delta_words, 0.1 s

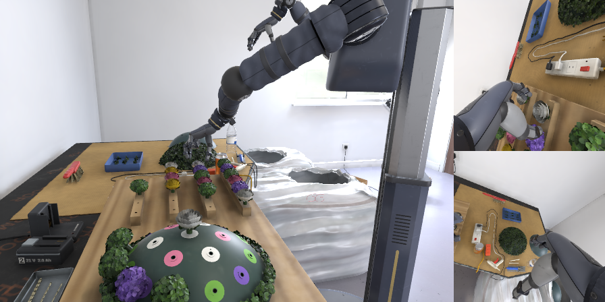R 160 -133 1440, 0 100 0, -93 0 37, 96, tips 15 -12 123, 21 106 124, 4 106 125, -13 107 122, -28 104 102. L -112 307 1134, -14 93 -33, 92 0 -40, 68, tips 15 -5 125, 24 -88 125, 7 -89 126, -10 -40 66, -21 -39 60. Base. Camera 471, 0 24 97, 100 -1 0

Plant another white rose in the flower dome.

R right 0 L down 1 tipaway 0 close 2t500498500i500502500m500502500r500500500l500500500
